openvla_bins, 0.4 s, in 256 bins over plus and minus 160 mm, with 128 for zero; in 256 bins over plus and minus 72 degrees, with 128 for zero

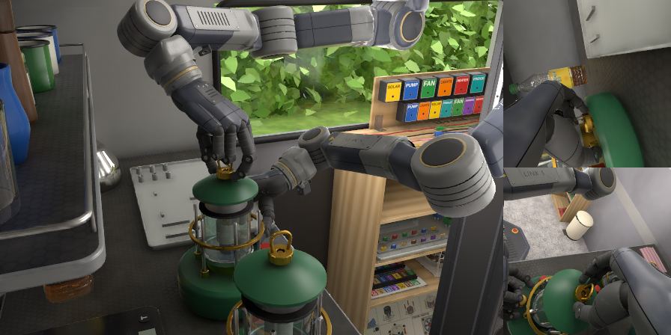R -40 1 687, 1 91 40, 89 18 -41, 28, tips 15 25 124, 24 68 125, 6 69 125, -10 40 66, -21 39 59. L -22 128 815, -23 83 -51, 96 12 -23, 36, tips 10 -11 123, 13 -80 125, 6 -43 73, -9 -41 65, -21 -39 58. Base. Camera 503, 0 -92 -40

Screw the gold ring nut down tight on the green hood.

128 128 128 128 128 128 69 128 130 128 128 126 128 128 126 128 128 128 128 128 128 128 128 128 128 128 128 128 101 128 128 128 128 128 128 128 128 128 128 128 128 128 128 128 128 128 128
